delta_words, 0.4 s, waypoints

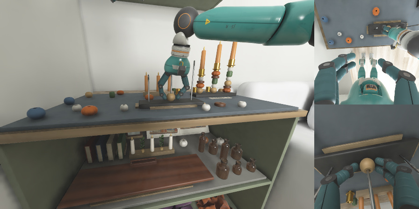R 58 79 418, -11 96 27, -99 -9 -8, 38, tips 0 -28 145, 12 27 146, -12 27 146. L -74 -192 310, 0 100 0, 100 0 7, 52, tips 0 35 146, 12 -34 147, -12 -34 147. Base. Head -4 16. Camera 131, 0 27 96, 100 0 0

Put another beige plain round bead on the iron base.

R up 14 near 6 tipaway 0 open 1t500500500i500500500m500500501 L down 1t500500500i500500500m500500500
